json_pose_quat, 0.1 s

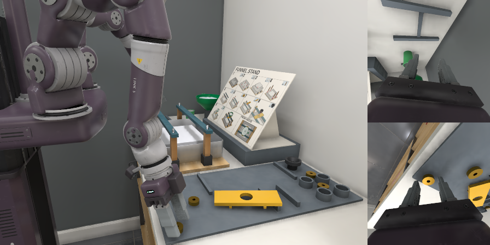R 297 -375 34, 27 -21 -94, 61 79 0, 46. L 425 489 146, 45 36 -81, -16 93 33, 50. Base. Camera 192 -804 406, 26 92 -30, 96 -27 -1
{"right": {"position": [0.297, -0.375, 0.034], "rotation": [0.164, 0.318, 0.932, -0.054], "gripper": 0.046}, "left": {"position": [0.425, 0.489, 0.146], "rotation": [0.244, -0.035, 0.952, 0.182], "gripper": 0.050}, "base": [0.000, 0.000, 0.000]}

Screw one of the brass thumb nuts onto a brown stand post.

{"right": {"position": [0.298, -0.375, 0.026], "rotation": [0.165, 0.318, 0.932, -0.054]}}
